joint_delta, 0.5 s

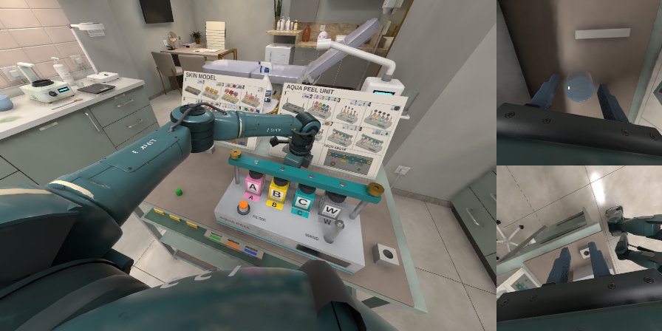R joints 113 79 -93 119 -76 106 -38, 350 -353 225, 0 0 -100, -98 18 0, 31. L joints 85 8 -98 60 -90 81 -52, 552 28 32, 0 0 -100, 96 -27 0, 64. Torso joints 403. Base. Camera 107 30 476, 68 26 -68, 36 -93 0

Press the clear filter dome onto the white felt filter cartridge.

L500500500499500500500471
